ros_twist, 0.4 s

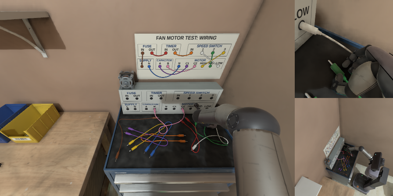R 628 -318 965, 45 -3 -89, -7 -100 0, 9, tips 14 24 90, 15 55 91, 6 37 62, -8 34 55. Base. Head 6 38. Camera 138 7 1530, 78 8 -61, 10 -100 0

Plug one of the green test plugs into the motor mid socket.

twist: {linear: {x: -0.025, y: 0.004, z: 0.028}, angular: {x: 0.00, y: 0.00, z: 0.00}}
gripper: {position: 0.009}
thumb: {thumb_x: 0.000, thumb_y: 0.000, thumb_z: 0.000}
index: {index_x: 0.000, index_y: 0.000, index_z: 0.000}
middle: {middle_x: 0.000, middle_y: 0.000, middle_z: 0.000}
ring: {ring_x: 0.000, ring_y: 0.000, ring_z: 0.000}
cmd_vel: {linear: {x: 0.000, y: 0.000}, angular: {z: 0.000}}
head: {pan: 0.00, tilt: 0.00}
